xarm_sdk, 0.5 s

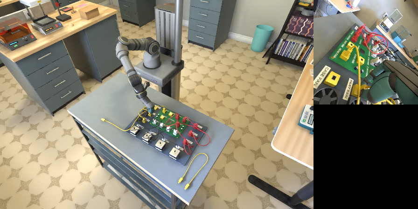R 475 330 894, -1 0 -100, 25 97 -1, 1, tips 9 29 104, 14 47 105, 5 38 52. Base. Camera 1006 855 1758, -51 -45 -73, -62 78 -5
arm.set_servo_cartesian([475.3, 329.8, 894.3, -179.7, -0.4, 165.3])
arm.set_gripper_position(6)
arm.move_thumb(8.9, 29.3, 104.2)
arm.move_index(13.6, 46.9, 105.3)
arm.move_middle(5.4, 38.0, 52.4)
base.move(0.0, 0.0, 0.0)

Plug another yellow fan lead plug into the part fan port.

arm.set_servo_cartesian([475.5, 330.3, 893.7, -179.7, -0.4, 165.4])
arm.set_gripper_position(193)
arm.move_thumb(13.2, 16.0, 104.2)
arm.move_index(12.7, 62.0, 105.1)
arm.move_middle(5.4, 36.8, 59.1)
